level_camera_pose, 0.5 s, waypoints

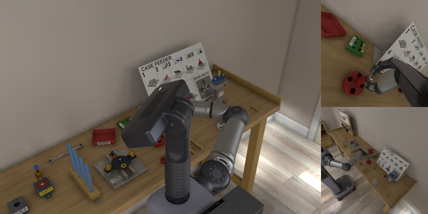R -46 976 1171, 0 100 -1, -21 1 98, 25, tips 13 22 104, 20 59 105, 5 59 105, -8 34 55. Base. Camera 1079, -2 60 80, 100 3 0
R489744543500600499479501598025t500500500i500500500m500500500r500500500 B500500500

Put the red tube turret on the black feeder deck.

R489750543500600499479501598027t500498501m500500501r500499500
